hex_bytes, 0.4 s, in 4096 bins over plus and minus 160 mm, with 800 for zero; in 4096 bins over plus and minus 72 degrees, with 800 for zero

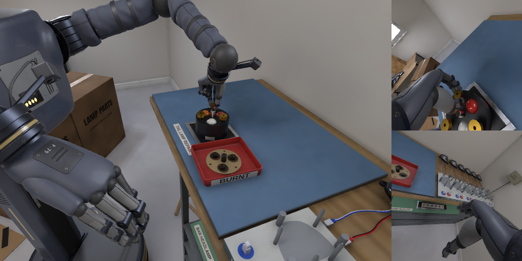R -132 289 195, 0 100 0, 98 0 -18, 96, tips 15 -12 123, 21 106 124, 4 106 125, -13 107 122, -28 104 102. L 68 392 690, 0 100 -1, 20 -1 -98, 16, tips 16 -31 124, 24 -62 125, 6 -63 125, -10 -41 64, -21 -40 58. Base. Camera 497, 1 59 81, 100 -1 0

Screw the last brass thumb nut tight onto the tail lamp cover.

8008008008008008000008008008008008008008008008008008008008008008007F97F98078057F6CF9FAE7FC7F27F880180F7FD8008008008018017CA7FD7FF7DE800800800
